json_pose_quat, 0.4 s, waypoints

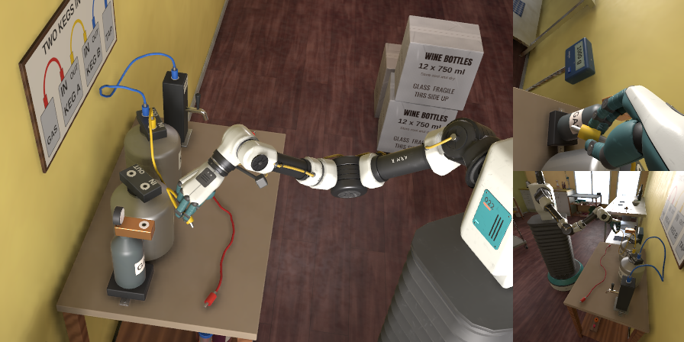R 610 -413 994, 33 -19 -92, 83 53 19, 13, tips 16 31 124, 23 59 125, 6 59 126, -10 42 56, -22 42 51. Base. Camera 940 616 2163, -32 -65 -69, -92 38 7
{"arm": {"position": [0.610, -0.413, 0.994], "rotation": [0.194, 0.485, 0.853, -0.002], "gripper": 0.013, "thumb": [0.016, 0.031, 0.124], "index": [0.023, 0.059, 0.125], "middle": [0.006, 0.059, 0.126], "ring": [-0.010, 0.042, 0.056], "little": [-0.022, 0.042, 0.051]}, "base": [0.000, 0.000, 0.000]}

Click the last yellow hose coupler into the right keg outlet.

{"arm": {"position": [0.644, -0.477, 1.057], "rotation": [0.319, 0.441, 0.835, -0.083], "gripper": 0.000, "thumb": [0.017, 0.056, 0.115], "index": [0.022, 0.048, 0.121], "middle": [0.006, 0.047, 0.119], "little": [-0.022, 0.041, 0.052]}}
